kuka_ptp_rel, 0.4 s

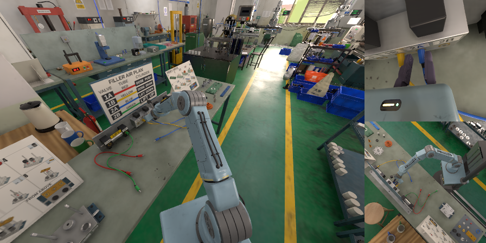R joints 3 53 19 80 -117 -14 -86, 776 176 61, 58 47 -66, 62 -79 -1, 26. Torso joints 496. Camera 20 159 641, 71 -23 -66, -31 -95 0

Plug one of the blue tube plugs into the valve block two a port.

PTP_REL {A1 1.03, A2 -2.03, A3 0.17, A4 1.86, A5 0.11, A6 -1.03, A7 0.05}
GRIP(25.9)
